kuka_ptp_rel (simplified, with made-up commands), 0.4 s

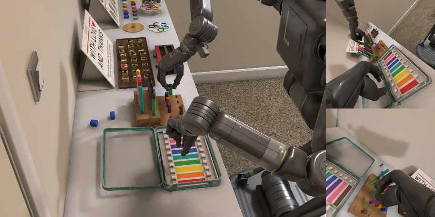R joints 110 21 -113 112 -121 69 -82, 471 -18 158, 0 0 -100, 100 5 0, 6, tips 15 37 124, 24 58 125, 6 57 125, -10 40 59, -21 40 53. L joints 44 53 -29 99 91 -84 -61, 463 264 134, 17 1 -98, -4 100 0, 20, tips 15 -29 125, 24 -64 125, 6 -64 125, -10 -41 66, -21 -39 60. Torso joints 278. Base. Camera 573 1014 851, -6 -79 -61, -100 8 -1

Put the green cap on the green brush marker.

R: PTP_REL {A1 0.69, A2 -2.62, A3 2.57, A4 -11.71, A5 6.01, A6 -2.11, A7 -10.24}
R: GRIP(0.0)
R: SET_thumb({thumb_x -0.6, thumb_y -1.3, thumb_z 0.3})
R: SET_ring({ring_x 0.1, ring_y 1.6, ring_z -1.1})
L: PTP_REL {A1 0.08, A2 -0.07, A3 -0.04, A4 -0.08, A5 -0.04, A6 -0.04, A7 0.01}
L: GRIP(19.3)
